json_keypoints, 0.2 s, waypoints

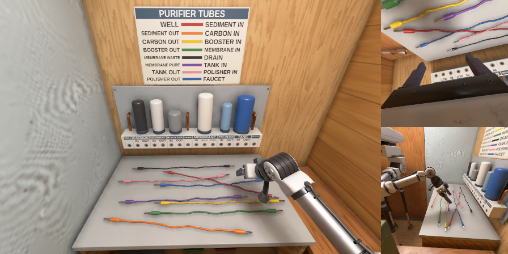R 738 -246 152, 66 -1 -75, 2 100 0, 97. Base. Head 0 28. Camera 261 0 619, 88 0 -47, 0 -100 0
{"arm": {"points": [658.6, -244.9, 242.6, 736.7, -304.7, 152.4, 738.7, -187.6, 152.5]}, "base": [0.0, 0.0, 0.000], "head": [-0.001, 0.489]}

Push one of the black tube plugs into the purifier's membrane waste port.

{"arm": {"points": [761.6, -187.3, 194.6, 823.5, -253.1, 107.0, 851.5, -182.7, 106.6]}, "base": [0.1, 0.1, 0.000], "head": [0.001, 0.490]}
